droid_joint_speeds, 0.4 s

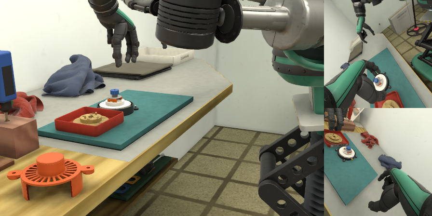R joints 104 80 -78 135 -104 76 -131, 429 -217 179, 0 1 -100, 99 16 0, 44, tips 15 6 125, 15 87 125, 7 43 74, -10 40 66, -22 39 60. L joints 102 44 -81 89 121 -78 -51, 500 91 180, 0 0 -100, 11 99 0, 54, tips 15 -12 124, 24 -81 125, 6 -81 125, -10 -40 66, -21 -39 60. Torso joints 230. Base. Camera 170 1009 339, 24 -93 -28, -97 -24 -2

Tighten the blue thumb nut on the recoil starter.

done
